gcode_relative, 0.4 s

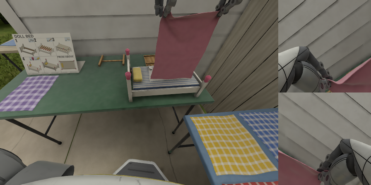R 637 -245 448, 40 10 -91, 90 18 41, 0, tips 17 42 133, 25 51 135, 8 52 136, -12 51 131. L 596 -38 449, 41 6 -91, -89 -18 -41, 0, tips 17 -43 132, 25 -53 135, 3 -48 134, -11 -50 131. Base. Head 6 48. Camera 133 6 519, 66 7 -75, 11 -99 0

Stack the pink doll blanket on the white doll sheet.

T1 G91 G1 X0.4 Y-0.5 Z-5.6
T2 G91 G1 X0.3 Y-0.2 Z-7.4
